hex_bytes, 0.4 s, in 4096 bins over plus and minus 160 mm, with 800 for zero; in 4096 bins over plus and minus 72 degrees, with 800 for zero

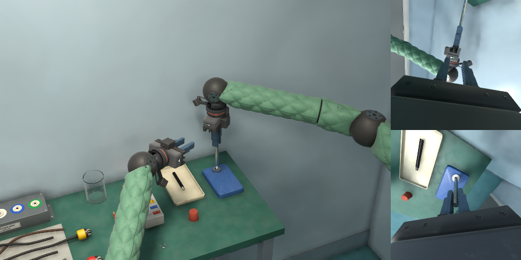R 43 1217 1633, 0 100 0, 47 0 88, 11. L -57 1121 1499, 60 19 78, -79 0 61, 29. Camera 1364, -1 58 81, 100 2 0

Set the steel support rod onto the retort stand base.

802805849800800800FFB8008007FF800800800BBB
